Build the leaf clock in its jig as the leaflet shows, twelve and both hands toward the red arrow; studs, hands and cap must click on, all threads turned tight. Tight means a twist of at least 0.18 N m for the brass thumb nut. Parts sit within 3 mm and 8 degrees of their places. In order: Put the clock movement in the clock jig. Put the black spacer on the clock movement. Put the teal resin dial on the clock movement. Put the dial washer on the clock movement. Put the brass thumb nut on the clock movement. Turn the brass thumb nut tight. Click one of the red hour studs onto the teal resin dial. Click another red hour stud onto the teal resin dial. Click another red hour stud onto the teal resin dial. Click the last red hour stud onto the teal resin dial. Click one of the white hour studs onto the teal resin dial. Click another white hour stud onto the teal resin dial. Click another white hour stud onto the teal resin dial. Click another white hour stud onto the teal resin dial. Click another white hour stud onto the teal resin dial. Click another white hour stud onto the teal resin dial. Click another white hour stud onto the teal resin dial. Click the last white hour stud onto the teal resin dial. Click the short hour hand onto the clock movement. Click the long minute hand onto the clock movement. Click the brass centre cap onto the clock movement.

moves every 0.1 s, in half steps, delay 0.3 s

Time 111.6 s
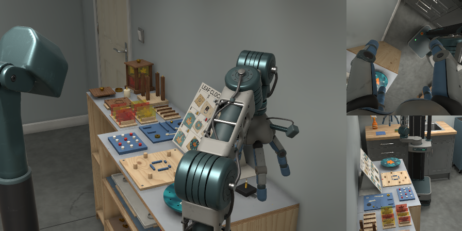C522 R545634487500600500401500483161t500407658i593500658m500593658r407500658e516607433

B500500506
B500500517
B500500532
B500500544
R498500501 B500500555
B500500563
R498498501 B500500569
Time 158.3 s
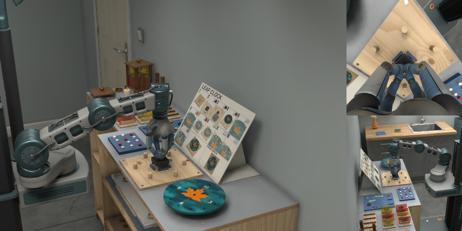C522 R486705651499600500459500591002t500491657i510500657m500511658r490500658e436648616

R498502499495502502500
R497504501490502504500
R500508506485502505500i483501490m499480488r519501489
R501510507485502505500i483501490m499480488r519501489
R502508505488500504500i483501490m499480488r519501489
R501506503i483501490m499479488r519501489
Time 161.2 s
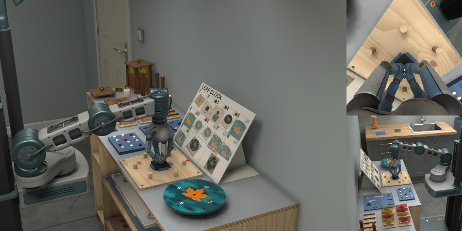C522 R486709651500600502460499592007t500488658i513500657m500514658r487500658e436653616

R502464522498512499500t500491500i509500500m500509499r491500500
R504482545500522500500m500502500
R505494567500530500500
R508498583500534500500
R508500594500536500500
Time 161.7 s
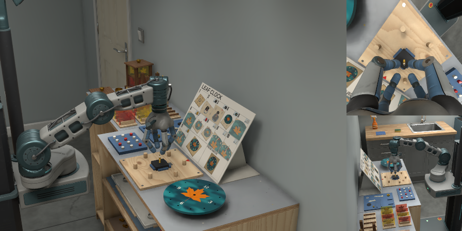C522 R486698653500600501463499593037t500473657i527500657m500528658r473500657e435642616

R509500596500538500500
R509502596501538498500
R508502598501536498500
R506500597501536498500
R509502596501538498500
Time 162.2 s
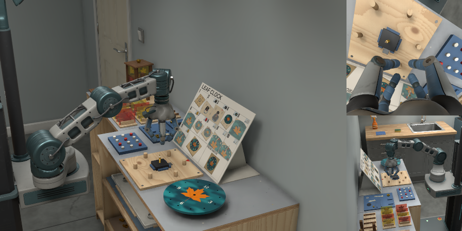C522 R487697672500600501491499600037t500472657i528500657m500528658r472500658e440640628

R512502598501538498500
R514500598501536498500
R517500597501536498500
R520502594501538498500
R522502595501538498500
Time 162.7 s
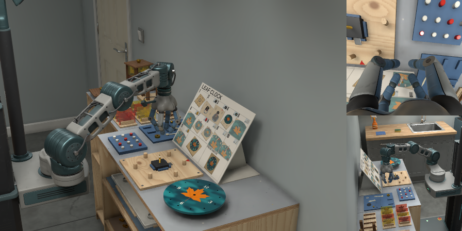C522 R490698700500600500529500596037t500472657i528500657m500528658r472500658e448641644

R526500595501538498500
R531500594501536498500
R534500593501536498500
R536500592501538498500
R539502591501538498500
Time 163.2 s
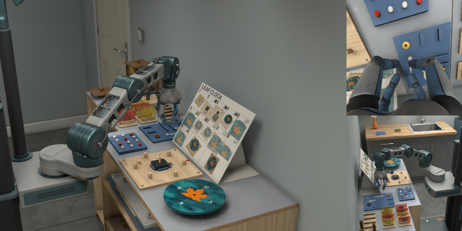C522 R495698726500600500560500580037t500472657i528500657m500528658r472500658e456641665

R539508585501536498500e511474595
R534516576501536498500e493468592
R522524563501536498500e495506576
R522540541501536498500e497522555
R514544523501528498500e500528528
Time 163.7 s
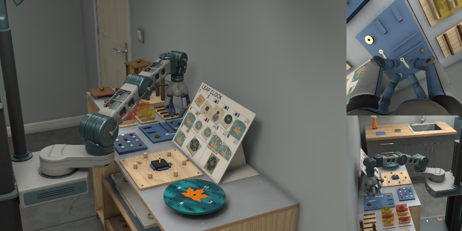C522 R505699750499600499583501555037t500472657i528500657m500528658r472500658e463645692

R506538511501518498500e503524510
R504524501e502514501
R503510499501502498500e499508497
R500502500
hold
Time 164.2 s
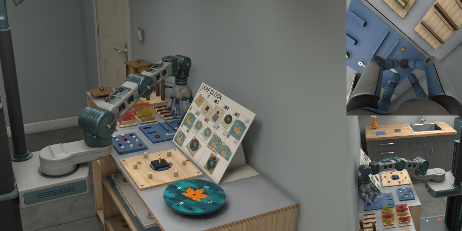C522 R508708760499600499595501530037t500472657i528500657m500528658r472500658e463652706

hold
R501510498
R501518498
R501522498
R500522500
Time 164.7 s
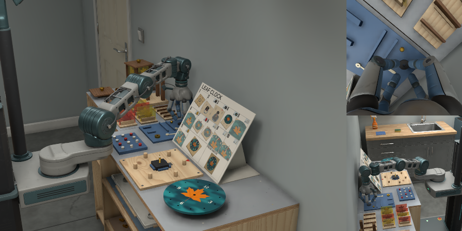C522 R508709760500600500596500529037t500472657i528500657m500528658r472500658e463652706

R500522500
R502518501
R500510500
hold
R500508500
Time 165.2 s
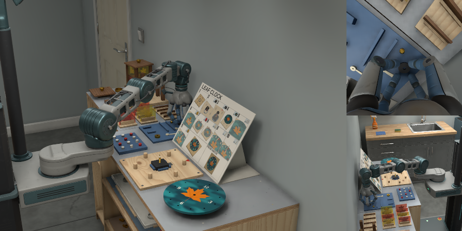C522 R509715760500600500596500529037t500472657i528500657m500528658r472500658e464657705

hold
Rt500505500i496500500m500495500r505500500
hold
Ri496500500r505500500
Rt500505500i496500500m500495500r505500500
Rt500505500i496500500m500495500r505500500
Rt500505500i496500500m500495500r505500500
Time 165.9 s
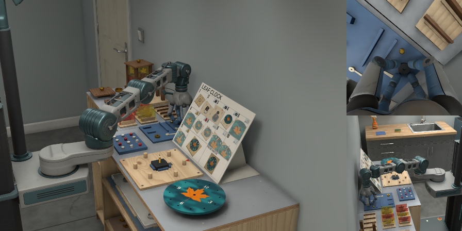C522 R509715760500600500596500529032t500475657i525500657m500526658r475500658e464658704

Rt500505500i495500500m500495500r505500500
Rt500501499i499500499m500498499r502500499
Rt500505497i493500496m500492496r508500496
hold
Rt500505498i492500497m500491496r508500496
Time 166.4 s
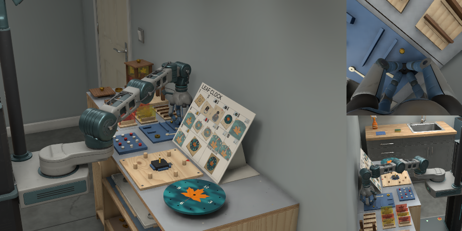C522 R509715760500600500596500529021t500481658i520500658m500521658r480500658e464658704

Rt500503499i494500498m500493497r506500497
Rt500504499i493500498m500493497r507500497
Rt500505498i492500496m500491496r509500496
Ri491500496m500490496r510500496
R500504500t500506497i490500495m500489495r511500495
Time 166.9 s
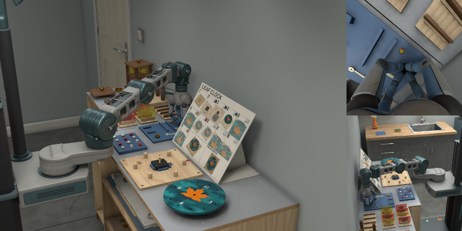C522 R509715760500600500596500529014t500484656i517500655m500517656r484500656e464658704

R498486499500502500500t500507497i489500495m500488494r512500494
R499464497500506500500t500508496i487500494m500487493r513500493
R496442490500516500500t500508496i487500494m500486493r513500493
R490436481500526500500t500509496i486500493r514500493
R485442464500530500500
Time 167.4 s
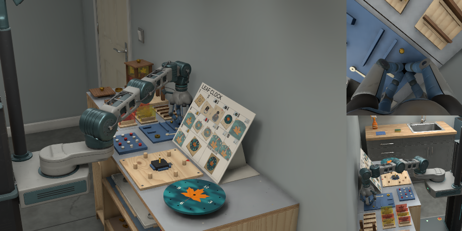C522 R508713760500600500596500528013t500484656i516500655m500516656r485500656e464657704

R479454446500532500500
R472470430499532502500
R466486419499532502500
R461496409499532502500
R460498402499532502500
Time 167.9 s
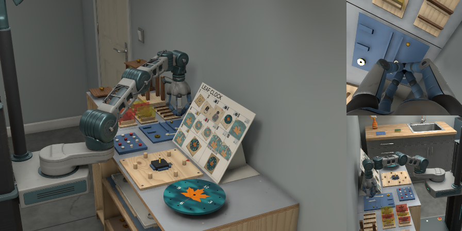C522 R505699751501600501600499503013t500485656i516500656m500516656r485500656e460643698

R461500398499532502500
R466500398497532501500
R471500396497532501500
R476500393499532502500
R479500392499532502500
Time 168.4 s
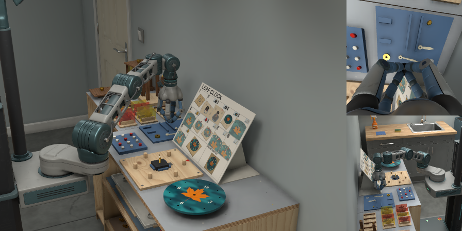C522 R495698726501600501596500474013t500485656i516500656m500516656r485500656e453642674

R483500392497532501500
R487502393497532501500
R490502392499532502500
R492500391499532502500
R492500391497532501500
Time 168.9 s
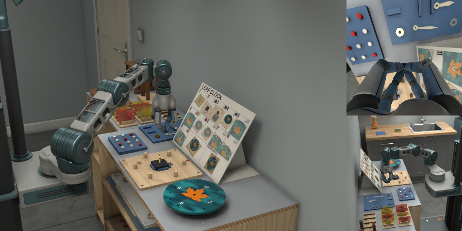C522 R489697697501600501584500446013t500485656i516500656m500516656r485500656e442642654

R492500391497532503500
R491500393499532502500
R494502398499532502500
R495504412497530501500
R497506438497522501500
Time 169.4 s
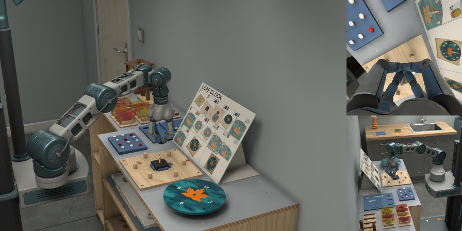C522 R487697668500600501564500424013t500485656i516500656m500516656r485500656e433641639

R499510465499514502500
R499508487
hold
R501502498498500499500
R501500498
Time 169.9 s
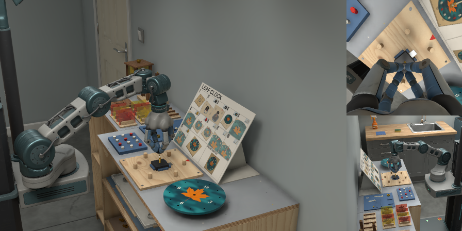C522 R486698651500600501547501412013t500485656i516500656m500516656r485500656e428642632

hold
R500502500499500502500
R503508499499500504500
R503516499498500506500
R502520501
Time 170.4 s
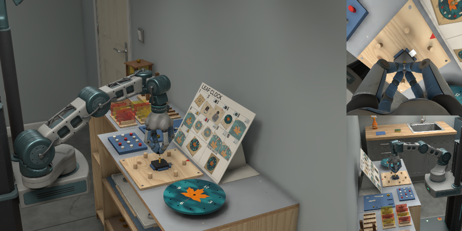C522 R486699651500600500547500412013t500485656i516500656m500516656r485500656e428642632

R500520500499500502500
R500518500
R501518498
hold
hold
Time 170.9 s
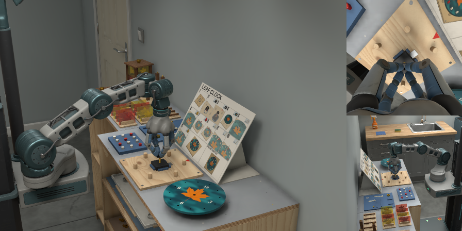C522 R486703651497600498547500412013t500485656i516500656m500516656r485500656e430645632

R499500502
hold
R500500500
hold
R501506498
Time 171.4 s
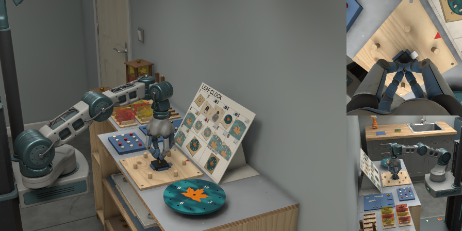C522 R486705651497600499547500412013t500485656i516500656m500516656r485500656e430647633

R500516500
R500522500
R500522500
R500516500t500506496i489500494m500488493r512500493
R499508502t500498499i499500498m500499498r501500498
Rt500488501i511500501m500511501r488500501
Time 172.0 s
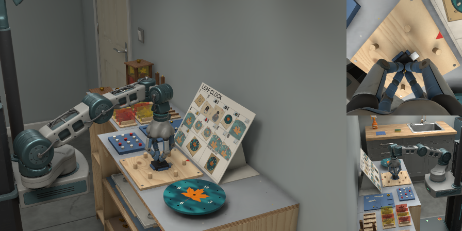C522 R486708651497600499547500412013t500485656i516500656m500516656r485500656e430650633

Rt500484502i515500502m500515502r484500502
Ri516500502m500516502r484500502
Ri509500501m500509501r491500501
hold
hold
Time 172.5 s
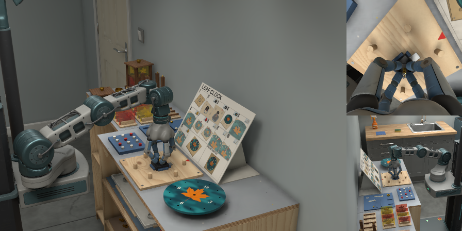C522 R486710651497600499547500412029t500475657i523500656m500523656r477500657e431652634

hold
hold
R500488500t500502499i498500499m500497499r503500499
R500468500t500506498i492500497m500491497r509500497
R501448498t500502499i497500499m500497499r504500499
R501436498t500505498i492500497m500492497r509500497e492434482
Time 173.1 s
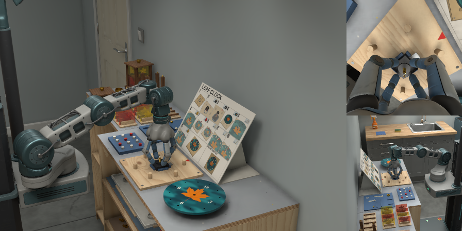C522 R486710651497600499547500412044t500468658i532500657m500531657r468500658e431652634

R500448500t500497501i504500502m500503502r497500501
R498474499t500502500i498500500m500497500r503500499
Rt500505499i493500498m500493498r507500498
Rt500508497i489500496m500489495r511500496
Rt500497501i504500502m500505502r494500502
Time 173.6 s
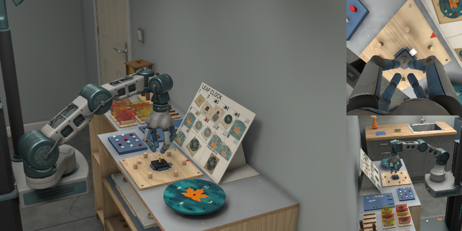C522 R486697651497600499547500412035t500472656i527500656m500526656r475500656e430640631

B499500502
Rt500493503 B497500509
B493500518
R499500502 B489500528
B486500536
